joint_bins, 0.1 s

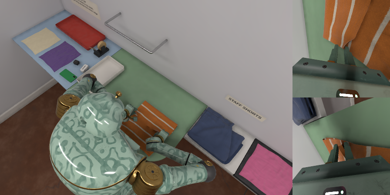R joints 65 39 -111 133 40 -113 54, 375 -144 24, 66 -2 -75, -75 1 -66, 19. L joints 62 38 -107 133 40 -115 51, 373 128 29, 67 0 -74, -74 1 -67, 20. Torso joints 319. Base. Camera 17 -284 1129, 39 33 -86, 64 -77 -1

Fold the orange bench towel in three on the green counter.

128 129 129 130 132 128 127 45 128 129 130 130 133 126 128 46 128 128 128 128
